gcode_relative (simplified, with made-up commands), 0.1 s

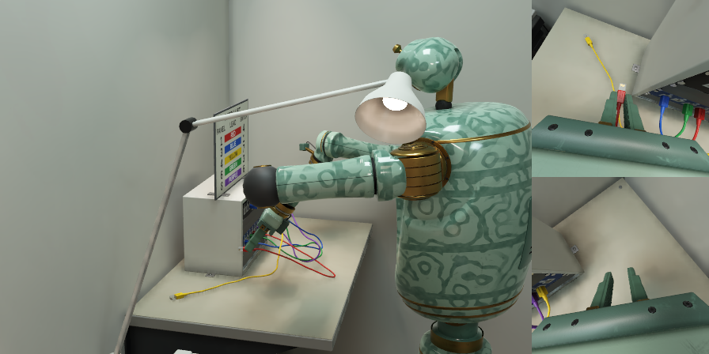R 562 -304 952, 49 -10 -87, -18 -98 1, 26. L 520 110 926, 54 20 -82, 34 -94 -1, 13. Base. Camera -279 1590 1534, 44 -86 -24, -89 -46 0

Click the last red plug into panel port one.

T2 G91 G1 X-1.8 Y-13.3 Z17.7 A0.0 B0.0 C-1.4 S0.3
